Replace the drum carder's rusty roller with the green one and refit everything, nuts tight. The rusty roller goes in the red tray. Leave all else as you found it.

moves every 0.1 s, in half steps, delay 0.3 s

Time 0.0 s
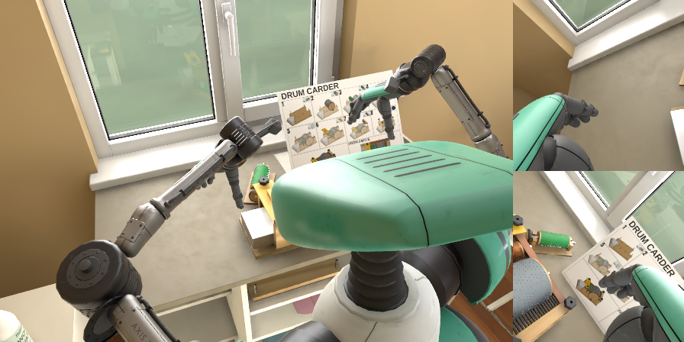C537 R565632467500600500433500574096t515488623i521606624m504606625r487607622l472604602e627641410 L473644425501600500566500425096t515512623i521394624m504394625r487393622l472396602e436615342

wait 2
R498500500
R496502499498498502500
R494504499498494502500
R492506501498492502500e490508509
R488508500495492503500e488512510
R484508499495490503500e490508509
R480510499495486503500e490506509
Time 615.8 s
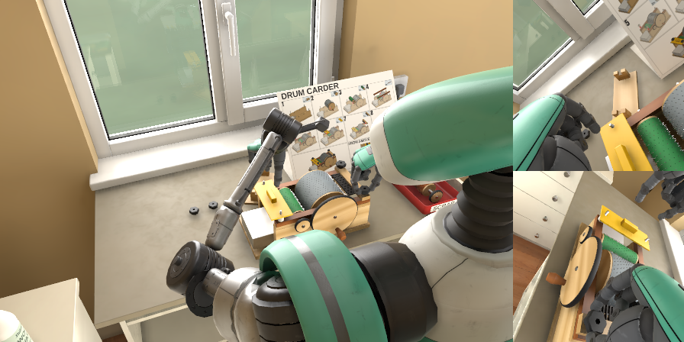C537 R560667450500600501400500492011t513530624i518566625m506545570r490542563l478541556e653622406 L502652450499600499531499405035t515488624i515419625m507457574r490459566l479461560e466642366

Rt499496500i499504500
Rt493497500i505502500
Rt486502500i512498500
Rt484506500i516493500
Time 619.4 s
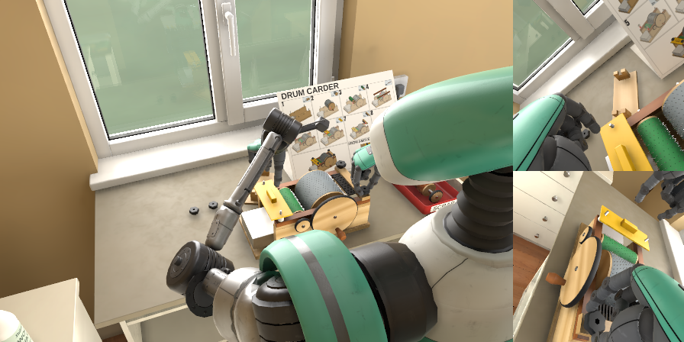C537 R560667449500600501400500492008t505531625i524563625m506545570r490542563l478541556e653622406 L502652450499600499531499405035t515488624i515419625m507457574r490459566l479461560e466642366

Rt504500499i497501500
Rt503498499i498503500
Rt502496500i499504500
Rt499497500i501503500
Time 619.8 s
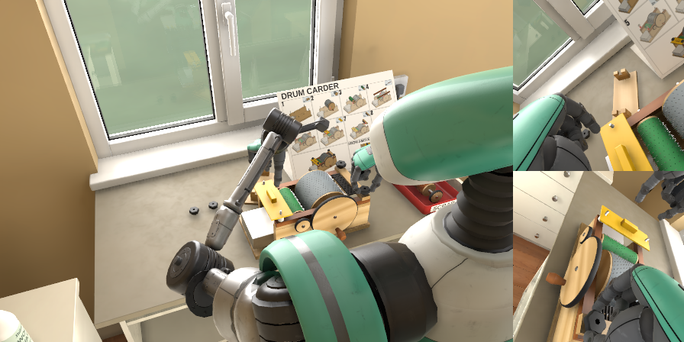C537 R560667450500600501400500492011t515529624i516567625m506545570r490542563l478541556e653622406 L502652450499600499531499405035t515488624i515419625m507457574r490459566l479461560e466642366

Rt492499500i507501500
Rt485503500i513497500
Rt484507500i515493500
Rt490508500i510492500
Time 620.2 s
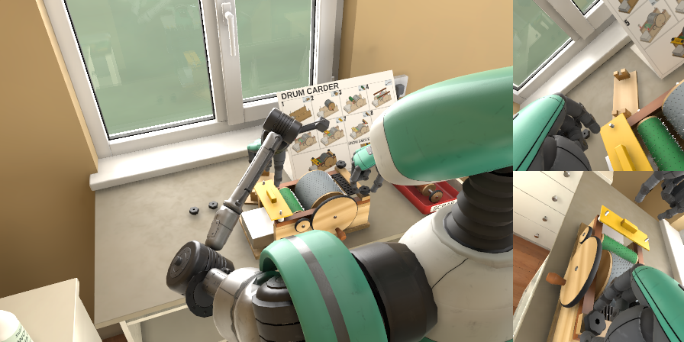C537 R560667450500600501400500492017t516526624i516571625m506545570r490542563l478541556e653622406 L503652450499600499531499405035t515488624i515419625m507457574r490459566l479461560e466642366

Rt498509500i502492499
Rt505510499i495490498
Rt508511499i494490498
Rt509507500i496494499
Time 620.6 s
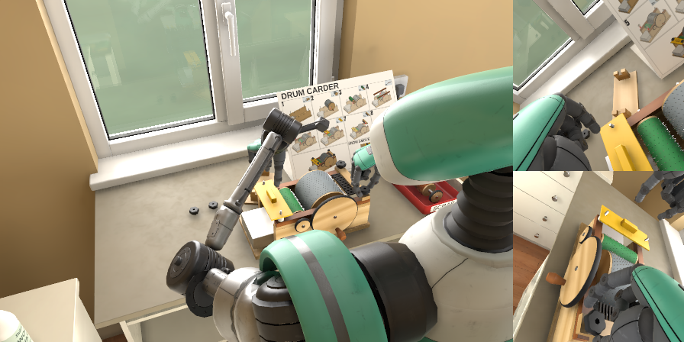C537 R560667450500600501400500492006t499532624i532564625m506545570r490542563l478541556e653622406 L503652450499600499531499405035t515488624i515419625m507457574r490459566l479461560e466642366

Rt509506499i496495498
Rt510506499i495495498
Rt511506498i494496497
Rt511507498i493495498
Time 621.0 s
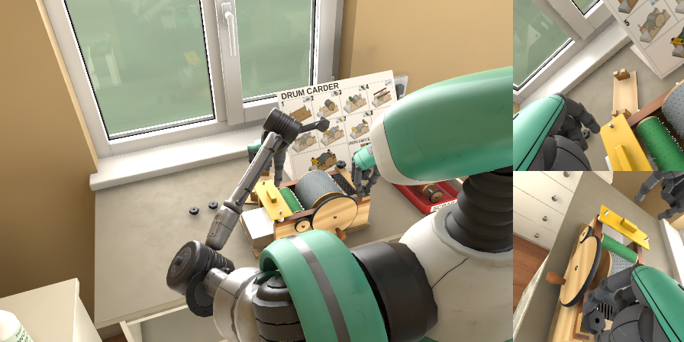C537 R560667450500600501400500492002t501535624i528560625m506545570r490542563l478541556e653622406 L503652450499600499530499405035t515488624i515419625m507457574r490459566l479461560e466642366

Rt512508497i493494497
Rt512509497i494493497
Rt511510497i495492498
hold
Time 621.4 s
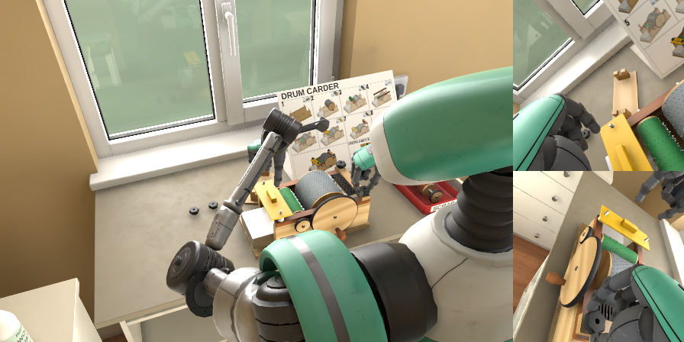C537 R560667449500600501400500492009t508530624i521565625m506545570r490542563l478541556e653622406 L502652450499600499531499405035t515488624i515419625m507457574r490459566l479461560e466642366

Rt503499500i498501500
Rt501496500i499504500
Rt500496500i499504500
Rt495497500i504503500
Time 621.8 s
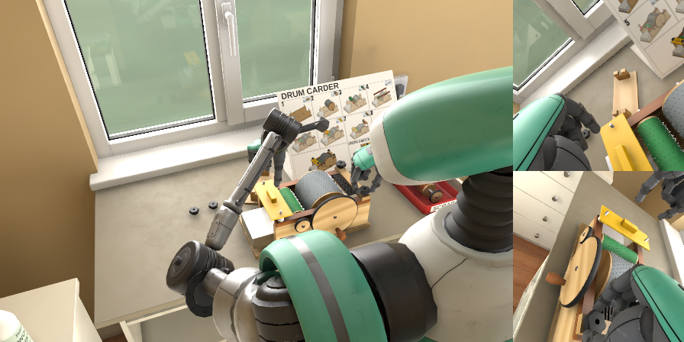C537 R560667450500600501400500492012t516529624i515567625m506545570r490542563l478541556e653622406 L503652450499600499531499405035t515488624i515419625m507457574r490459566l479461560e466642366

Rt488501500i511499500
Rt484506500i516494500
Rt486508499i513492499
Rt494509499i505492499
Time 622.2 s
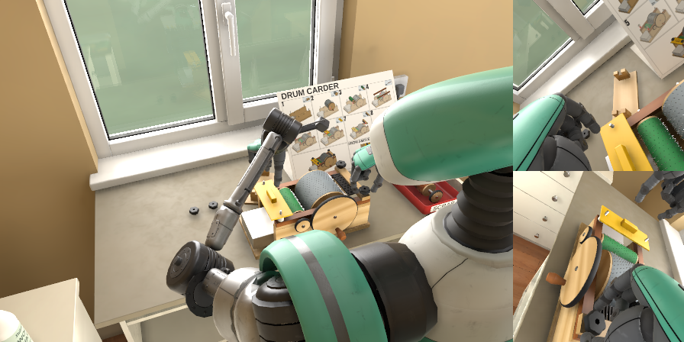C537 R560667450500600501400500492017t513525624i517571625m506545570r490542563l478541556e653622406 L503652450499600499531499405035t515488624i515419625m507457574r490459566l479461560e466642366

Rt503510499i498491498
Rt508510499i494490498
Rt510507500
Ri496495499
